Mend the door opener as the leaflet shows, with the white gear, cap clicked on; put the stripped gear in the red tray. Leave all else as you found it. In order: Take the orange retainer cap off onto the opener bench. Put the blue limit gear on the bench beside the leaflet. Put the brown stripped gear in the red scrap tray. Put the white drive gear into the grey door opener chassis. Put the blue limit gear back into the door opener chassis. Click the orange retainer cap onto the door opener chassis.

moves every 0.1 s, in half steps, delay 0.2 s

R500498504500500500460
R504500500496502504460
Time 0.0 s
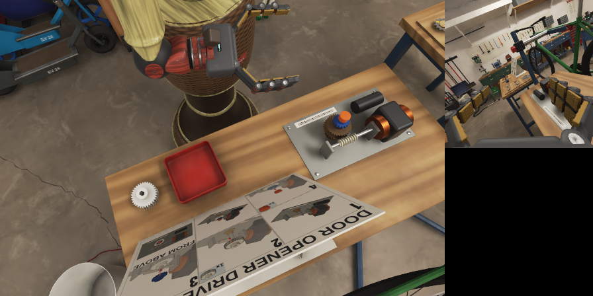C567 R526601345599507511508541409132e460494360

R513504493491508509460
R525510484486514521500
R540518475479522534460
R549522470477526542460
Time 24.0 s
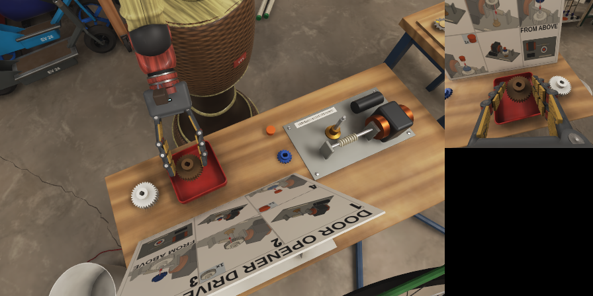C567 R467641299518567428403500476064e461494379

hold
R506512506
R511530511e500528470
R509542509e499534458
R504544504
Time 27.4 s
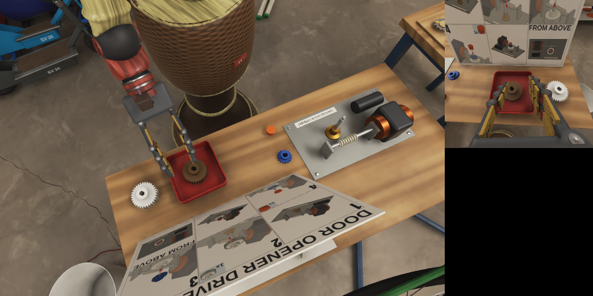C567 R461639298533574441413500451045e453490375

R461492485519452518500
R461494485518452522500
R461496485516452525500
R463498485516454527500
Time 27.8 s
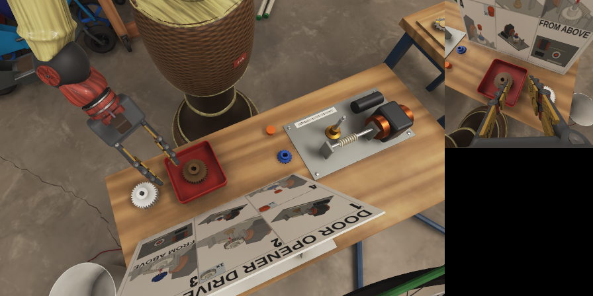C567 R453637294541584466436500423045e445487367

R467498487516456531500
R471500488513456533500
R471500488509458535500
R471502488507460537500
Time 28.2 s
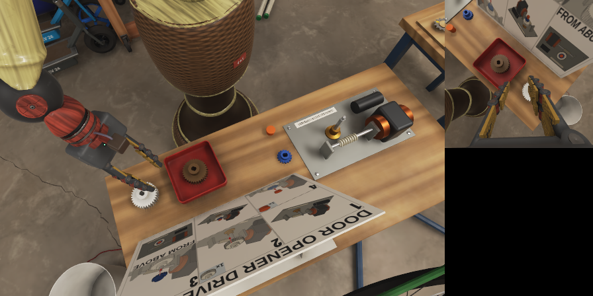C567 R445637290530595489466500406045e446488361

R477506490505464535500
R481508490502468528500
R484516495500478520500
R492520499499486512500
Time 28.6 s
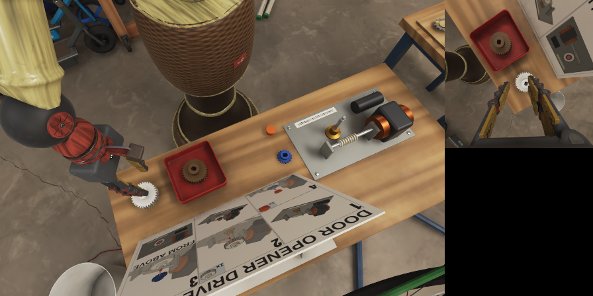C567 R439639288508600499494500400045e451490356

R496514500500494506500
hold
hold
hold
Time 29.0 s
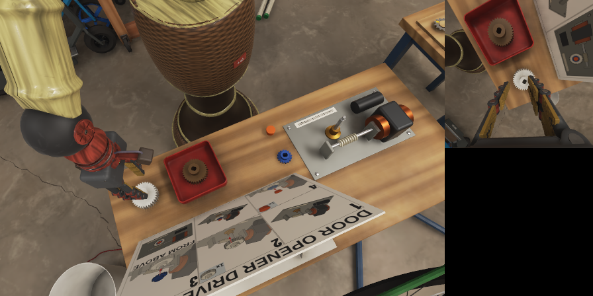C567 R437642287500600500503500400045e453492353

R502496504
hold
R502496504
hold
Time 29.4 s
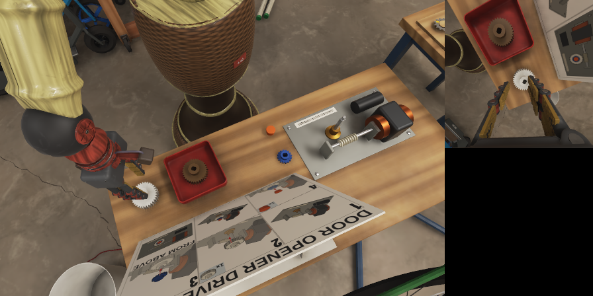C567 R437642287500600500503500400045e453492353

hold
R500496504
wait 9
R499500486500500500494
R498504472
R498520478
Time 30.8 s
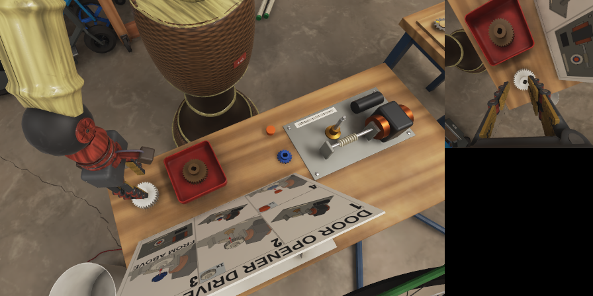C567 R437642287500600500503500400045e453492353

R498532494
R500530504
R500518504
R500506504
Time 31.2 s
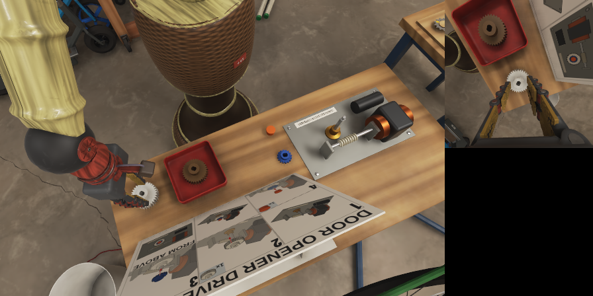C567 R437647283500600501503501400039e452496349

hold
hold
R502498502500500500461
hold
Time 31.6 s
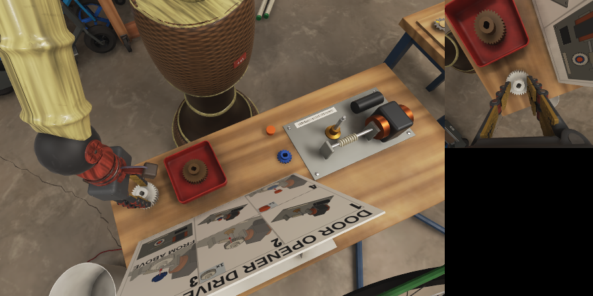C567 R437650283500600500503500400039e452498347

hold
hold
hold
hold
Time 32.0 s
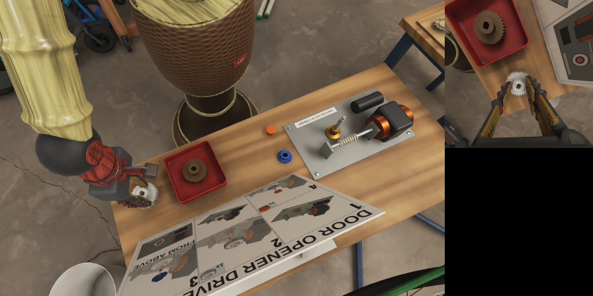C567 R437650283500600500503500400031e452498347

hold
hold
hold
hold
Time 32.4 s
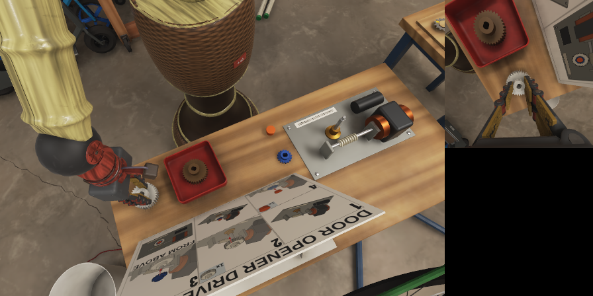C567 R437650283500600500503500400026e452498347

R502478504
R506460506498498500500
R525438512498494500500
R547426520500492500500
R562418523502488500500
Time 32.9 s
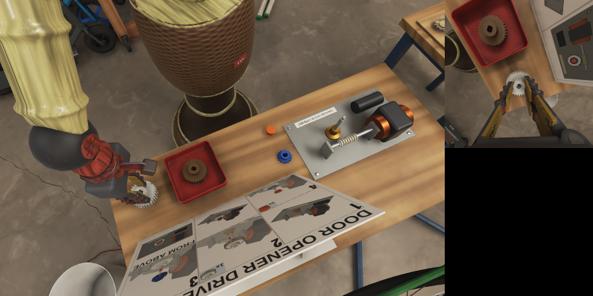C567 R438645283500600499504499400026e453495350

R572422528502486500500
R582432531502484500500
R590446533502482498500
R597464536502480498500
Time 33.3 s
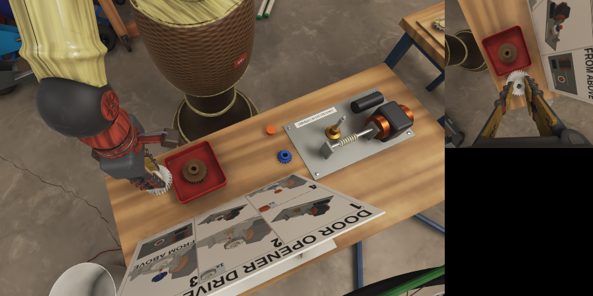C567 R453629288499600499513499401026e461484360

R603478538500478498500
R605488539500478498500
R605492538500478498500
R605496538500478498500
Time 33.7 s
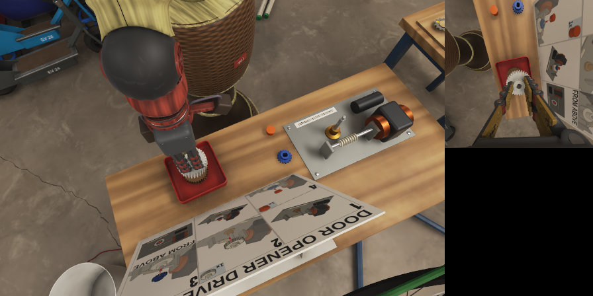C567 R474622295499600500529500404026e471478369

R605496538500480498500
R605494538502480498500
R605494538502478498500
R605496538500478498500
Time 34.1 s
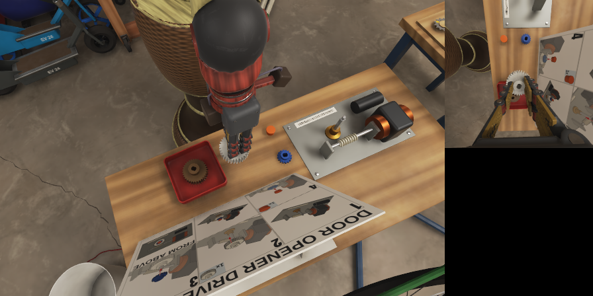C567 R497622303499600499543500410026e480476374

R607496541500478498500
R607494541500478498500
R605494538502480496500
R605494538502480496500
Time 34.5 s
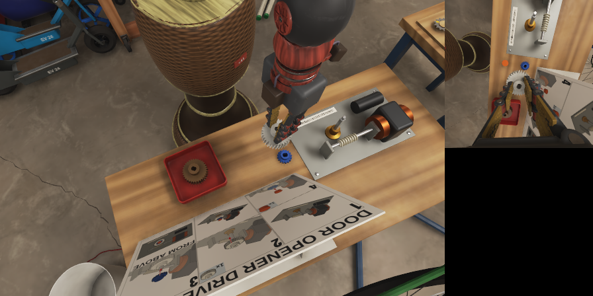C567 R521621310499600499558500418026e490476378

R605494537500478498500
R605494539500478498500
R599496536500480498500
R578504528500484498500
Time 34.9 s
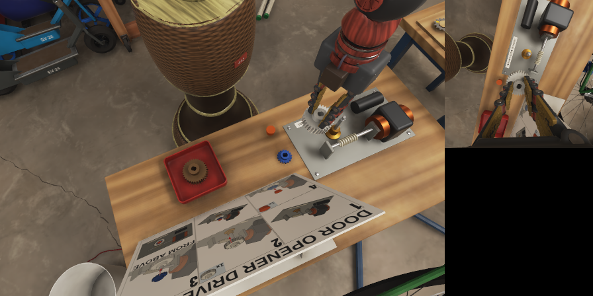C567 R544620318499600500570500428026e500477381

R553514518500488498500
R527522510
R510522503
R500514502
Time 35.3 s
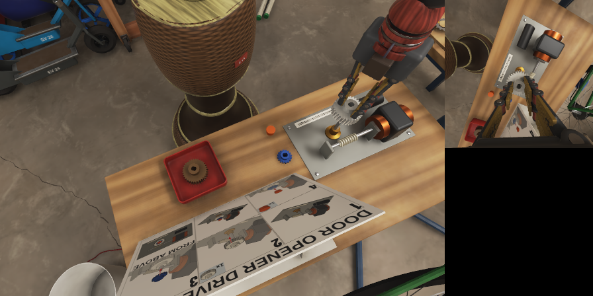C567 R559623323499600499577501436026e508480381

hold
hold
R498496500
hold
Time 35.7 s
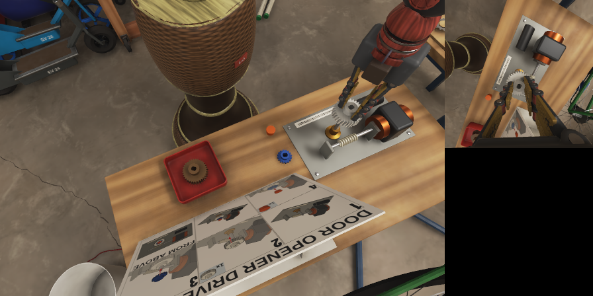C567 R560626323500600500577500436026e510481380

hold
R496496498
R496496498
hold
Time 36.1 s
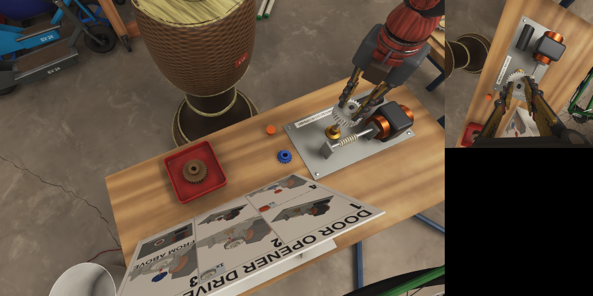C567 R560626323500600500577500436026e510482380

Re511502487
hold
R498498500
hold
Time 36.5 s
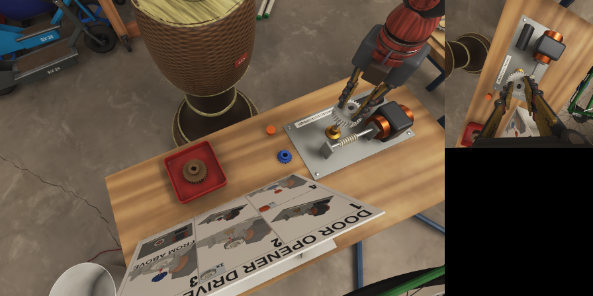C567 R560626323500600500577500436026e510481380

hold
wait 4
R498498502
R498500504
R498504504
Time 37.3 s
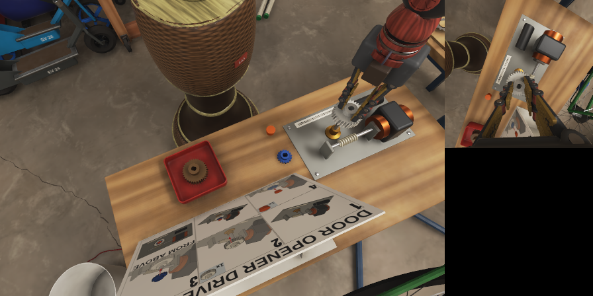C567 R560626323500600500577500436026e510481379

R498506502
R498508500
R498508500
R496506502
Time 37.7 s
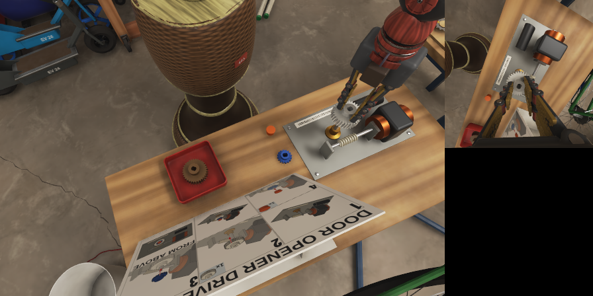C567 R560627323500600500577500436026e511482379

R498506502
R498506500
R498506500
R498508502
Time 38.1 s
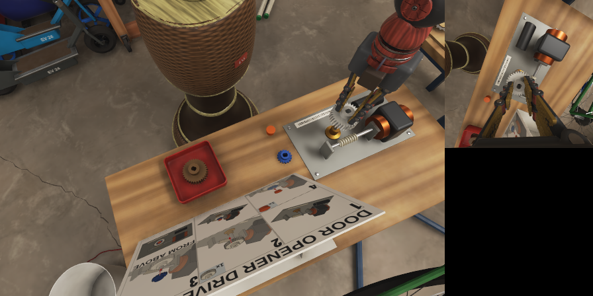C567 R560630323500600500577500436026e512483378

R498508502
R498508502
R498508502
R498508502
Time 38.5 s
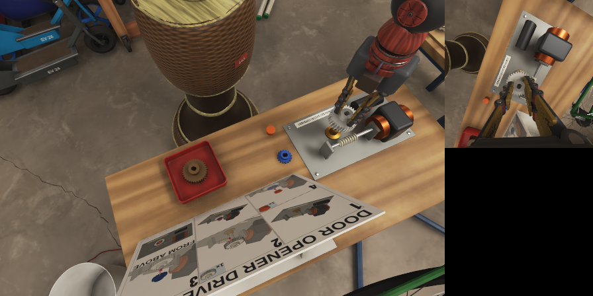C567 R560632323500600499577500436026e513484377

R498506500
R498506500
R498508502
R498508502
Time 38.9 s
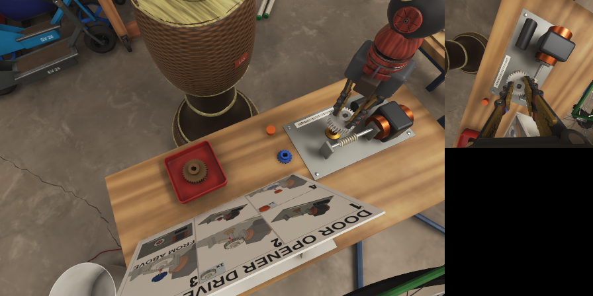C567 R560635323500600500577500436026e514485376

R498506502
R498506502
R498508502
R498508500
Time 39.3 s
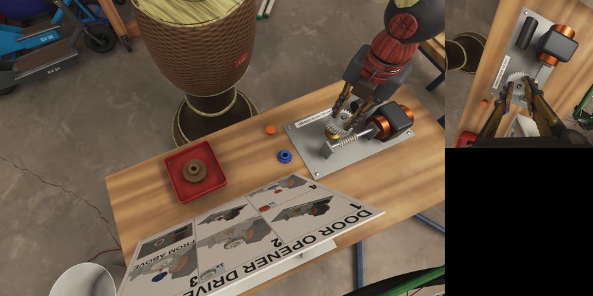C567 R560637323500600499577500436026e515486375

R498508500
R498506502
R500506502
R498506500
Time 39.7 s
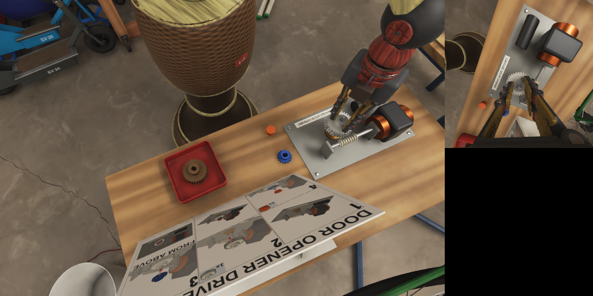C567 R560639323500600500577500436026e516488374

R498508500
R498506500
R498506502
R498506502
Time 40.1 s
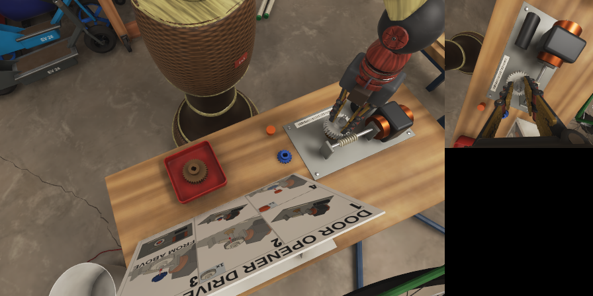C567 R560642323500600500577500436026e516489373

R498510502
R498496500
hold
hold
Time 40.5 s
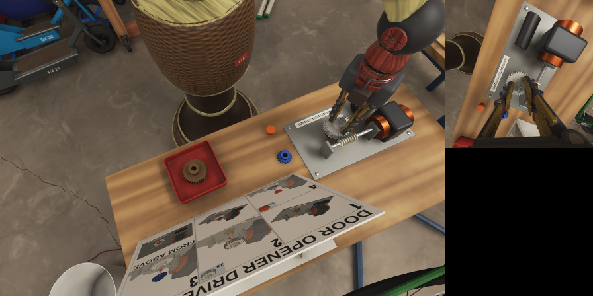C567 R560642323500600500577500436026e517489372

R498496502
hold
hold
R498498502500500500512
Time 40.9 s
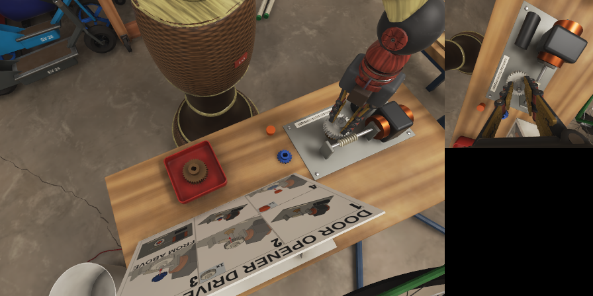C567 R560642323500600500577500436026e517489372

hold
hold
hold
R498496500
R498496500
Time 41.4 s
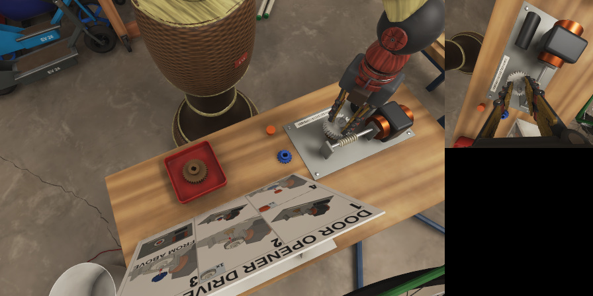C567 R560642323500600500577500436032e517489372

R498492500
R498476502
R498454502500500498507
R498434502
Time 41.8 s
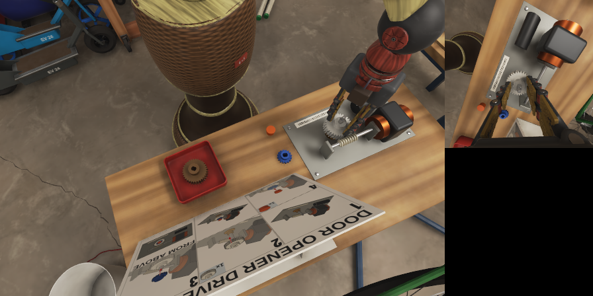C567 R560641323499600500577500436038e517489373

R490430497502504500500
R471450488502520500500
R450476476502536500500
R436492469500546500500
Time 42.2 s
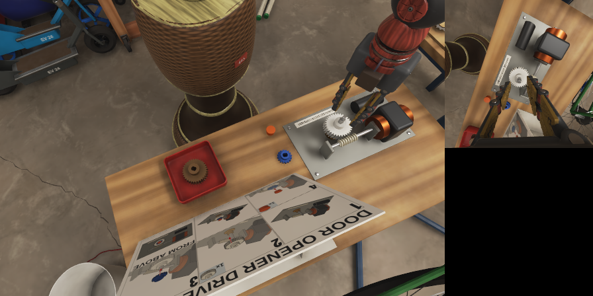C567 R559628322500600500575500434042e511483378

R430500466500550500500
R430514468500552500500
R430530468500552502500
R430548468500550502500
